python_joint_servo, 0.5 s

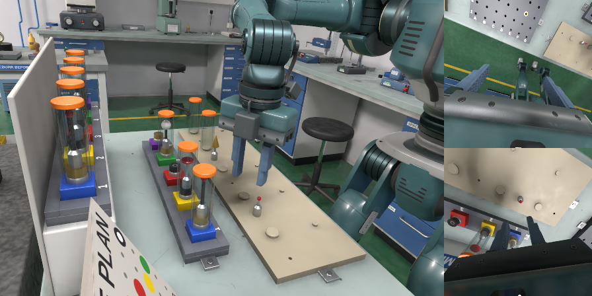R joints 90 18 -99 81 -89 82 35, 504 -53 959, 0 0 -100, -46 89 0, 36. L joints -25 130 41 116 126 -82 47, 371 251 1158, 0 0 -100, 0 -100 0, 110. Torso joints 438. Base. Camera 794 304 1213, -49 -76 -42, -86 51 8
right.servo_j([1.573, 0.319, -1.721, 1.418, -1.546, 1.425, 0.618])
right.gripper.move(0.036)
left.servo_j([-0.443, 2.273, 0.721, 2.030, 2.199, -1.430, 0.816])
left.gripper.move(0.110)
torso.move(0.438)
base.move(0.000, 0.000, 0.000)

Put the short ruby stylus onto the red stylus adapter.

right.servo_j([1.515, 0.357, -1.755, 1.535, -1.609, 1.371, 0.024])
left.servo_j([-0.445, 2.273, 0.720, 2.033, 2.197, -1.427, 0.818])
torso.move(0.440)
